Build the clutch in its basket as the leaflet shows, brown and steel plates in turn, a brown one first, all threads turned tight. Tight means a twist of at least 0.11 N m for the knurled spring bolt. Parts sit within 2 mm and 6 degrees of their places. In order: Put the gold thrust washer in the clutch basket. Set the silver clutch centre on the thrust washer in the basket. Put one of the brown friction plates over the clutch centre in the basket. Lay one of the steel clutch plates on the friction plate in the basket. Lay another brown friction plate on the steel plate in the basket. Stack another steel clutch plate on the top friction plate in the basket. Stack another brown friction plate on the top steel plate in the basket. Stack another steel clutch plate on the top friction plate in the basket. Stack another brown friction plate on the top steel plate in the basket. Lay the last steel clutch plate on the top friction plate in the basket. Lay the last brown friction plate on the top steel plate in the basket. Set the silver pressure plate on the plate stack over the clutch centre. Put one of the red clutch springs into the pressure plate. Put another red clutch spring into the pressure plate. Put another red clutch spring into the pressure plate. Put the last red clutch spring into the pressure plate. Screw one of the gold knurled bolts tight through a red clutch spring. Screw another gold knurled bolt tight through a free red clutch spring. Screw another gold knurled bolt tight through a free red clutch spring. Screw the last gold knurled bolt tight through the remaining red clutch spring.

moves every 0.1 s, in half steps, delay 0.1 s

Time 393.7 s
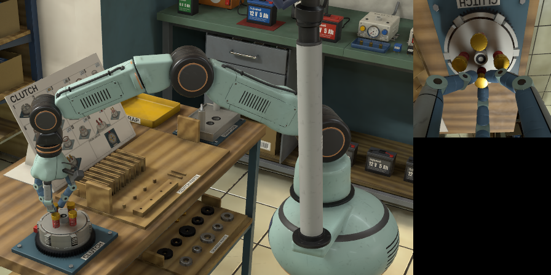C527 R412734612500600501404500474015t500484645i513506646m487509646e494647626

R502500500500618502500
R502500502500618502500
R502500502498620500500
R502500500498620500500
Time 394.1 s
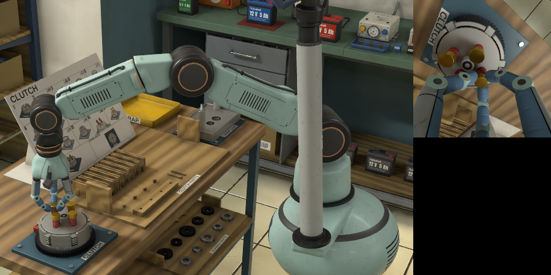C527 R412734612500600500419500559015t500484645i513506646m487509646e494646626

R502500500500618500500
R502500500500620500500
R502500500500620500500
R502500498500620500500t500509496i483495492m513488492
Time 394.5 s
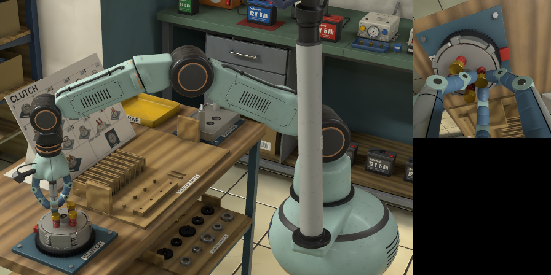C527 R412734612500600500495500600015t500484645i513506646m487509646e494646627

R502500498500620500500
R500500498500610500500t500507497i487496494m510491494
R500500498500570500500t500503499i496498498m504497498
R500500498500520500500t500499500i501500500m500501500
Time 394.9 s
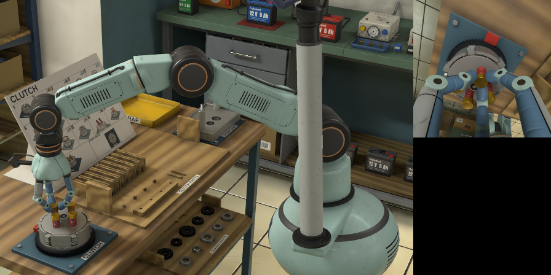C527 R412734612500600500564500577016t500483646i513506646m486509646e494647626

R502496498500456500500t500498500i502501500m499501500
R502492500500406500500m499501500
R500492500500386500500
R500496500500382500500
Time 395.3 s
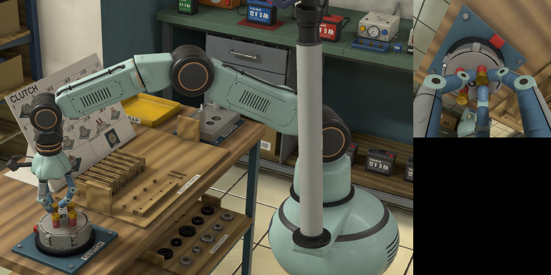C527 R412732612500600500514500599020t500481646i516508646m485510646e494646626

R500500500500380500500i499499499
R500500500500380500500t500501500
R500500500500380498500
R500500500500382498500
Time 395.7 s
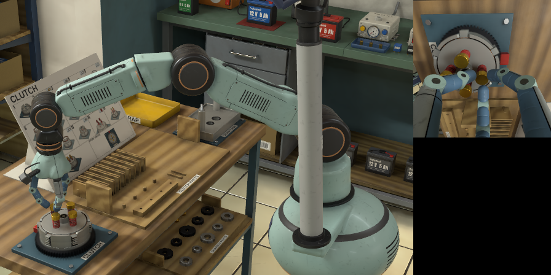C527 R412732612500600500431500573020t500482646i516508646m485511646e494646626

R500500500500380500500i499498499
R500500500500380500500
R500500500500382500500
R500502500500380498500
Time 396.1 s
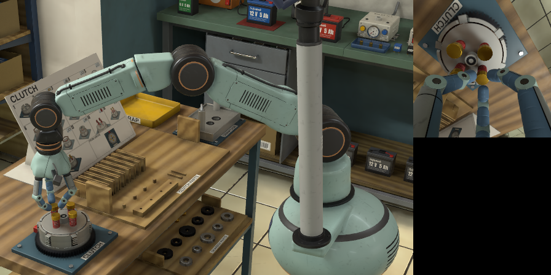C527 R412732612500600500400500492020t500482646i516508646m485511646e495646626

R502500500500380498500i498498499
R502500500500380500500
R500500500500382500500
R500500500500382500500
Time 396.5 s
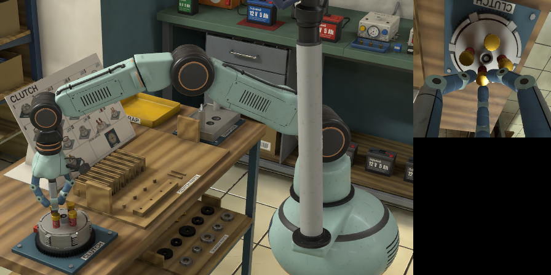C527 R412732612500600500445500417020t500482646i515507645m485511646e494646627

R500500500500382500500
R500500502502382500500
R500500502502380500500
R500500500500380500500i499499500
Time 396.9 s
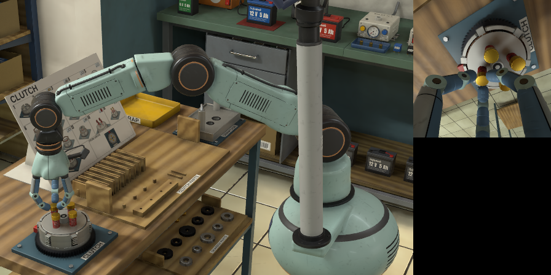C527 R412732612500600500530500405019t500482646i515507645m485511646e495646626

R500500500500380500500m500499499
R500502500500382500500
R500504500500382500500
R498506500500390500500t500500501i501502501m502498501
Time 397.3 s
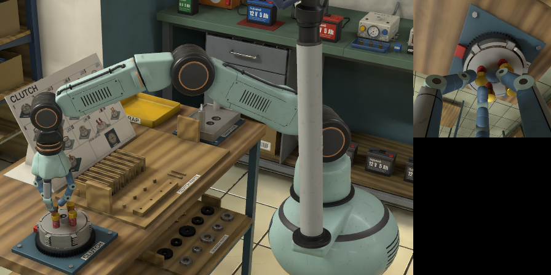C527 R412733612500600500593500464019t500482646i515507646m484510645e495646627

R500506500500428500500t500498501
R500502500500470500500m500499501
R500500500t500504499i494497498m504498498
Rt500508497i490495495m508495495
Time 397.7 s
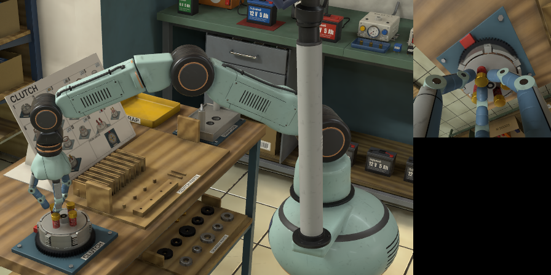C527 R412733612500600500600500496019t500481646i515508646m485509647e494646627

Rt500511495i486492492m512493492
Rt500507497i490495495m509495495
R500500500500508500500t500508496i488493493m511493493
R500500500500550500500t500514493i481489488m518489489
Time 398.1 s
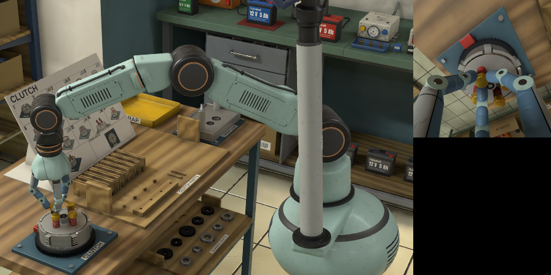C527 R412734612500600500600500493016t500483646i513507645m486508645e494646627

R500500500500596500500t500516492i479489487m520488487
R500500500500616500500t500517491i478488485m521487486
R500500500500618500500t500519489i475487482m524486483
R500500500500618500500t500520488i473485480m526485481
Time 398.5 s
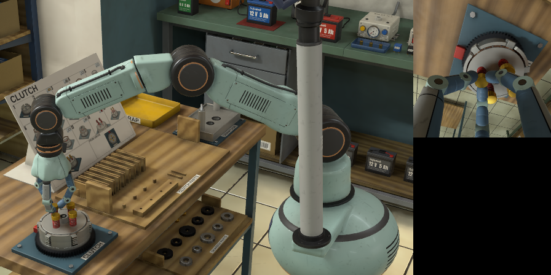C527 R412734612500600500566500425015t500484645i513507645m486508645e494646626

R500500500500620500500
R500500500500620500500
R500500500500618500500
R500500500500620500500
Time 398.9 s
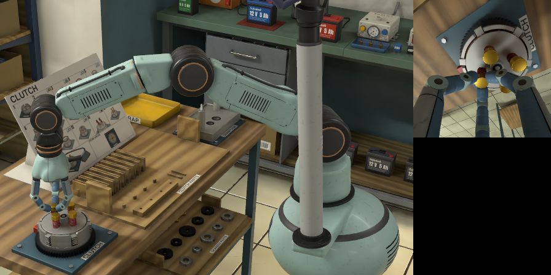C527 R412734612500600500482500402014t500485645i512507645m486509645e494646626

R500500500500620500500
R500500502500618500500
R500500502500618502500
R500500502500620502500
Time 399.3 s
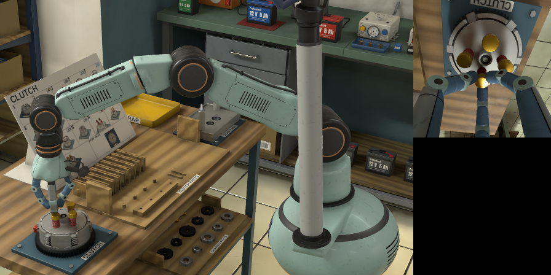C527 R412734612500600500412500453014t500485645i513507645m487509645e494646626

R500500500500618500500
R500500500500620500500
R500500500500618500500
R502500500500618500500
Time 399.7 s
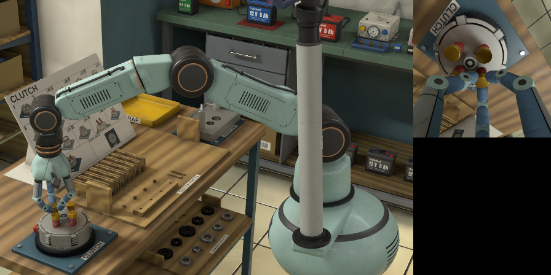C527 R412734612500600501408500539014t500485645i512507645m487509645e494647626

R502500500500618502500
R502500500500618502500
R502500500500618500500
R500500500500618500500
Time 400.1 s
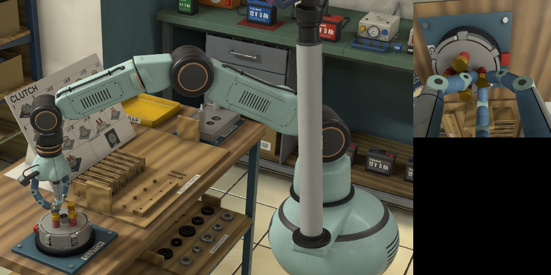C527 R412734612500600501473500596014t500485645i513507645m487509645e494647626

R500500500500618500500
R502500500500622502500t500519489i473486480m525484481
R502500500500620502500
R502500498500620500500
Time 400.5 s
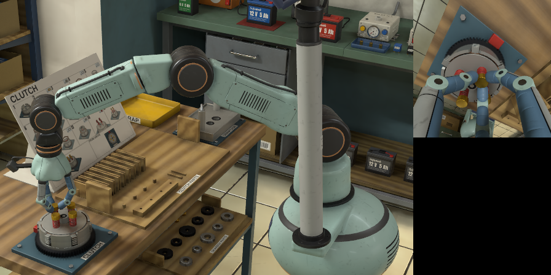C527 R412734612500600500558500582014t500485645i512507645m487508645e494646626

R500500498500612500500t500515492i479489486m520488487
R500500498500570500500t500505497i492496496m507496496
R500500498500518500500t500499500i501500500m499500500
R500496498500456500500t500498500i501501500m498501500
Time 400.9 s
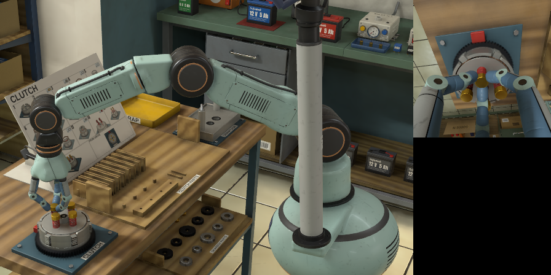C527 R412734612500600500591499542017t500483645i514507646m486509645e494647626

R500492500500406500500
R500492500500384500500
R500496500500380500500
R500500500500382500500
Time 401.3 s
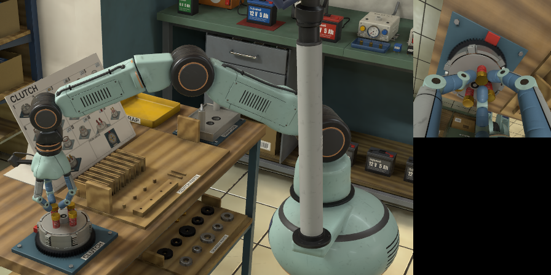C527 R412733612500600500534500594020t500482645i515509646m484509645e494646626

R500500500500382500500t500501500i499499499
R500500500500382498500i499498499
R500500500500380498500
R500500500500380500500
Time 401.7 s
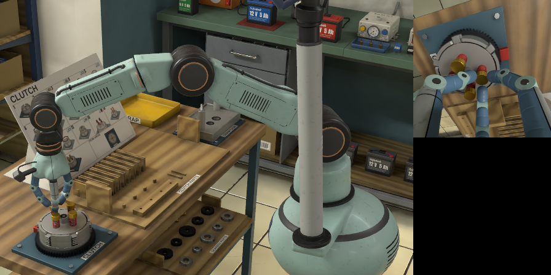C527 R412733612500600500449500586019t500482645i514509645m484510645e494646626

R502500500500382500500
R502500500500380498500
R500500500500382498500
R500502500500382500500i499497499
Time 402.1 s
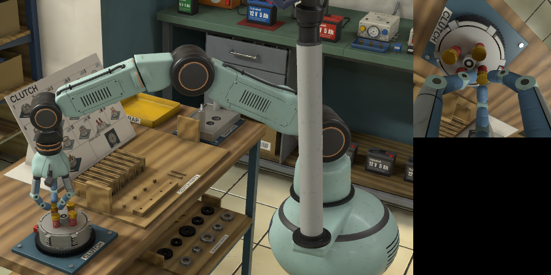C527 R412732612500600500401500513019t500483645i515509645m484510645e494646626

R500502500500382500500
R500500500500382500500
R500500500500382500500
R500500502500380500500
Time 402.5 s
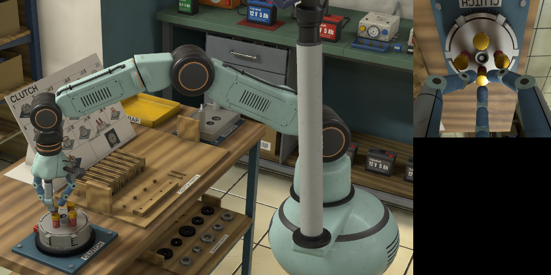C527 R412733612500600500427500432019t500483645i515508645m484510645e495646626

R500500502502380498500i498499500
R500500500502382500500
R500500500500380500500m501500500
R500500500500380500500
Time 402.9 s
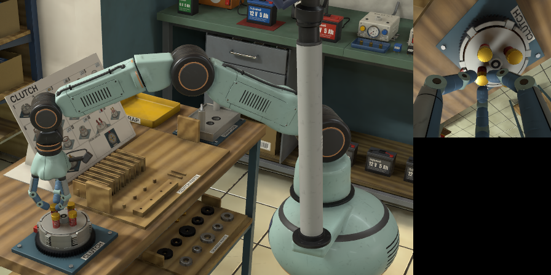C527 R412733612500600500509500400019t500483645i514508646m484510645e495646626

R500502500500382500500
R500504500500382500500
R498506500502388500500t500497501i501500501m502498501
R498506500502428500500t500498501m498500501
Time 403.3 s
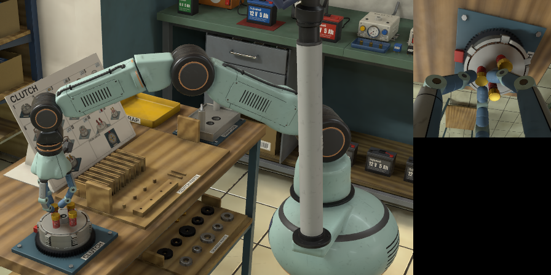C527 R412733612500600500582500443019t500482645i514508646m485510646e494646626

R500504500500482500500t500507497i490494495m509494495
R500502500500542500500t500517492i479488486m520488487
R500502500500590500500t500522488i472484479m527485480
R500500500500612500500t500518490i476487483m523486484
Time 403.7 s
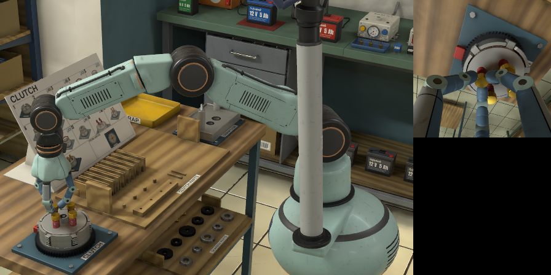C527 R412734612500600500567500426014t500484645i513506645m487509645e494646626

R500500500500616500500t500519489i473486481m524485482
R500500500500614500500m524484482
R500500500500614502500i473487481
R500500500500614502500
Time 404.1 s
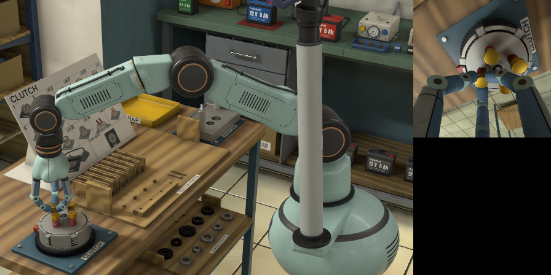C527 R412734612500600500487501401014t500484645i513507645m487508645e494646626

R500500502500614500500
R500500502498614500500
R500500500500616500500
R500500500500614500500t500517491i476489484m521485485
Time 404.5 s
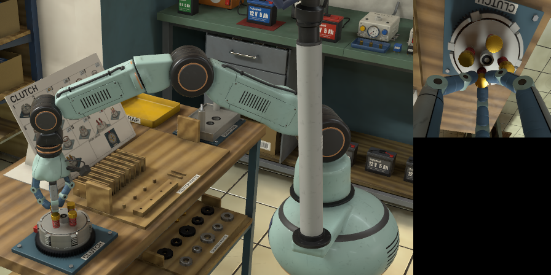C527 R412734612500600500417500445014t500484645i513507645m487509645e494647626

R500500500500616502500t500513493i480491487m517487488
R500500500500614502500t500516492i477489485m520486486
R500500500500612500500t500518490i475488482m523485483
R500500500500612500500t500519489i473487481m524484482
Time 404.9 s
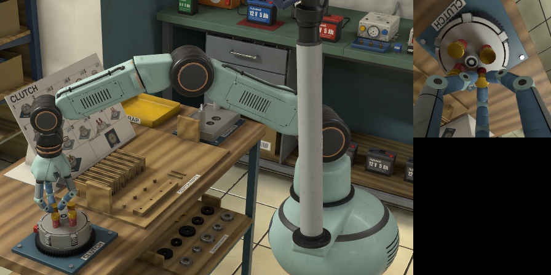C527 R412734612500600500404500527014t500484645i512507645m487508645e494647626

R500500500500616500500
R502500500500616500500
R502500500500614502500
R502500500500614502500
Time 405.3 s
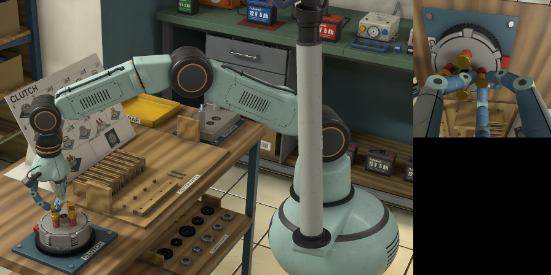C527 R412734612500600500458500591014t500485644i512507645m487508645e494647626

R502500500500606500500
R500500498500566500500
hold
R502500498500504500500
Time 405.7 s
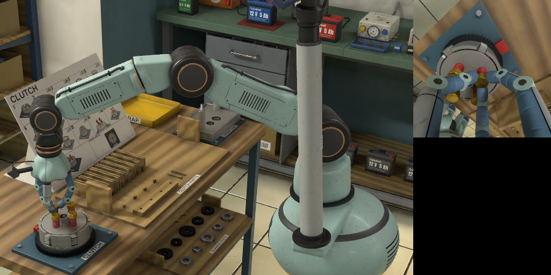C527 R412734612500600500508500600014t500485644i512507645m487508645e494647626

hold
hold
R500500500500534500500
R500500500500568500500
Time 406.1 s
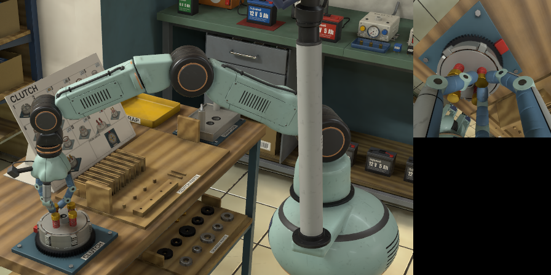C527 R412734612500600500518500598014t500485644i512507645m487508645e494647626

R500500498500582500500
R500500498500578500500
R500500498500548502500
R500500498500518502500
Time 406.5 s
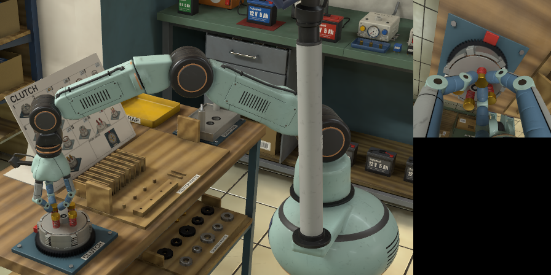C527 R412734612500600500564500577014t500485644i512507645m487508645e494647626

hold
hold
R500500500500526500500
R500500500500552500500
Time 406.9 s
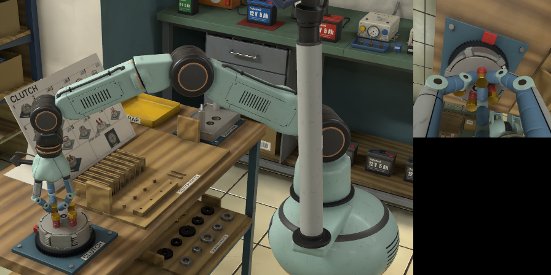C527 R412734612500600500571500570014t500485644i512507645m487508645e494646626

R500500500500562500500i473488481m523483482
R500500498500560500500t500514493i479492487m517486488
R500500498500536500500t500512494i480493489m516487489
R500500498500512500500t500513493i479492487m517487488
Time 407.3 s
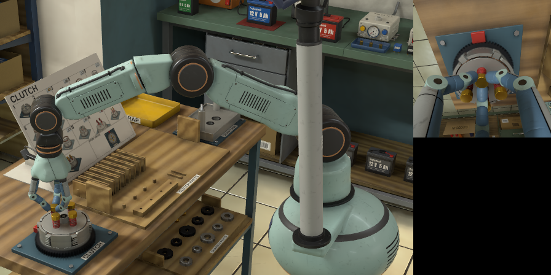C527 R412734612500600500593500538015t500484645i512508645m486508645e494647626

Rt500516492i477490485m520486486
Rt500518490i474488482m523484483
R500500500500494500500t500519489i473487481m524484482
R500500500500466500500
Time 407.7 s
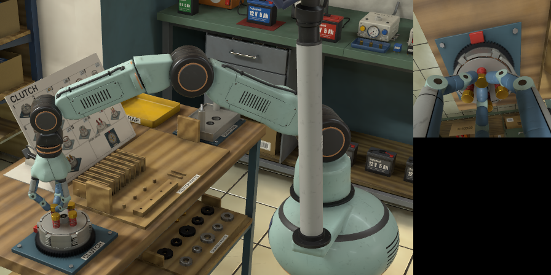C527 R412734612500600500592500538014t500484645i512508645m486508645e494647626

R500500498500442500500t500515492i480490487m519487487
R500500498500456500500t500505498i493496497m507496497
R502500498500482500500t500499500i502500500m500501500
Rt500497500i503501500m498502500
